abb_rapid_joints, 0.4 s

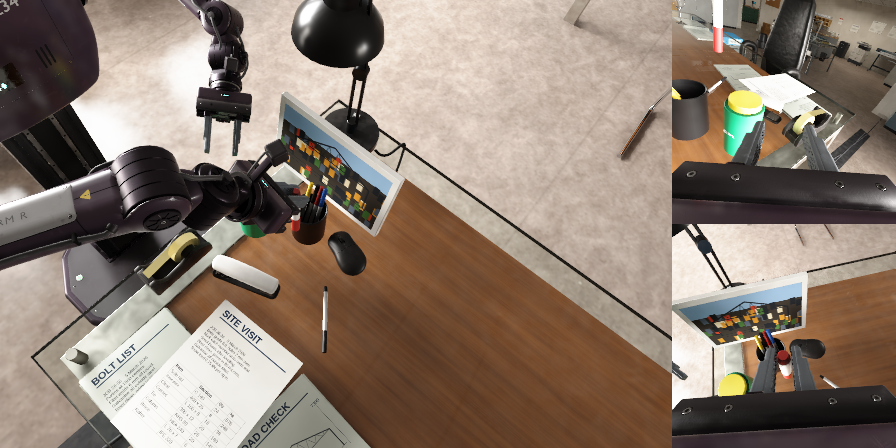R joints 89 12 -83 78 -53 9 -102, 545 175 279, 11 69 -72, 99 -16 -1, 17. L joints -63 28 31 132 -44 24 -150, 304 209 152, 64 -73 -25, -71 -68 18, 45. Torso joints 751. Camera 799 -104 918, -24 40 -89, 76 65 9
T_ROB_R: MoveAbsJ [88.6,12.2,-83.4,78.4,-52.7,8.5,-102.4], vmax, fine, tool0;
T_ROB_R: g_MoveTo 16.7;
T_ROB_L: MoveAbsJ [-62.5,27.8,31.1,131.5,-44.2,24.0,-150.5], vmax, fine, tool0;
T_ROB_L: g_MoveTo 44.8;
Set_torso [751.5];

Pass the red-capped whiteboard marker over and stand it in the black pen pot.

T_ROB_R: MoveAbsJ [88.5,9.1,-83.9,76.4,-52.1,7.6,-101.8], vmax, fine, tool0;
T_ROB_R: g_MoveTo 0.0;
T_ROB_L: MoveAbsJ [-62.5,27.8,31.2,131.5,-44.2,24.1,-150.5], vmax, fine, tool0;
